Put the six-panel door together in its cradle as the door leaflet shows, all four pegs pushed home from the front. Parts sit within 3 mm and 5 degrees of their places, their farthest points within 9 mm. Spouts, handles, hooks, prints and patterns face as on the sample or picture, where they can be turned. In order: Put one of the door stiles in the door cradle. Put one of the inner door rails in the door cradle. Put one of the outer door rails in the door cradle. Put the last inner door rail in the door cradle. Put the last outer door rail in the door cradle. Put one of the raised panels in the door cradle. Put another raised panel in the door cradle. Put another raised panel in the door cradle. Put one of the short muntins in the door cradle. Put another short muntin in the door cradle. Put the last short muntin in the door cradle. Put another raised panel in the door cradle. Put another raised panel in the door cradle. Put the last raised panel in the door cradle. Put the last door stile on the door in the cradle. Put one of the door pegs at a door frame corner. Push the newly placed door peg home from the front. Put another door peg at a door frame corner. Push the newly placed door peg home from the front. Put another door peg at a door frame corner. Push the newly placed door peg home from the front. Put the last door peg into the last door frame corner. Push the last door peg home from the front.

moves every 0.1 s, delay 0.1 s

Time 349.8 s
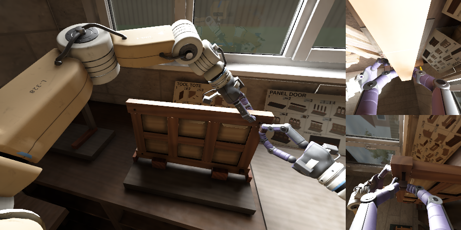C535 R568570332451497587503600505009t500486645i500512644e627567220 L562563345571570492523489597019t500523646i500487645e459515327 E529534

R503498509 L498499489t500473488i500524486
L499499490t500474489i500522487
Lt500474490i500521489
hold
Lt500473489i500522488
Rt500522488i500468481
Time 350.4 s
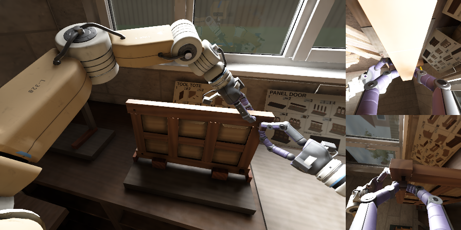C535 R568570334451497587503600505009t500486645i500512644e626567221 L561563344571570492523488597020t500524647i500488644e458515327 E529534

R501498503t500508497i500488495 Li500521489
R500498502t500499500i500501500
R500498501500500500500t500497500i500503500
R498498497 L499500495
R497498492499500501500 Lt500474489i500527486
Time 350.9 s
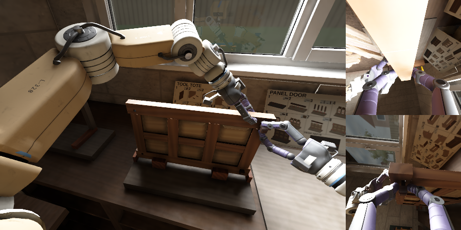C535 R568570334451497587503600505015t500483645i500515645e626567222 L562563342571570490524489596020t500521646i500484645e458515327 E529534

R497498487498500502500 Lt500475489i500529485
R497498486498500502500
R498498487498500501500
R498498492
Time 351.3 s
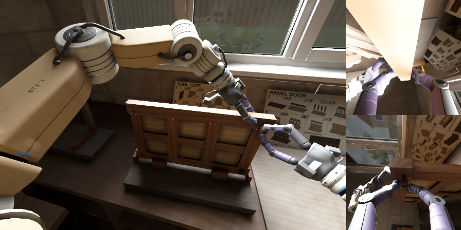C535 R568570330452498587501600502017t500483645i500516645e627567219 L561563342571570490524489596019t500520646i500484645e458515327 E529534

Rt500499501i500501501
R499499499t500498501i500503502
Rt500497501i500504502
Rt500503501i500498502
Ri500496501
Rt500505500i500495500
